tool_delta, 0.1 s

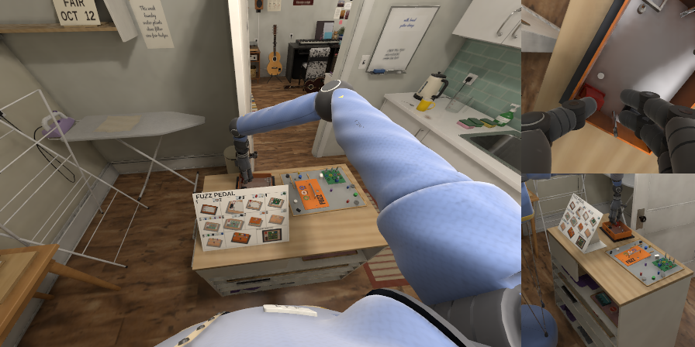R -99 798 716, 0 100 -1, 48 0 -87, 28, tips 0 -26 177, 15 24 178, -15 25 178. Base. Camera 868, 0 73 68, 100 0 0

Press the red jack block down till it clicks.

R499503503500500500499t500500500i500500500m500500500 B500500500
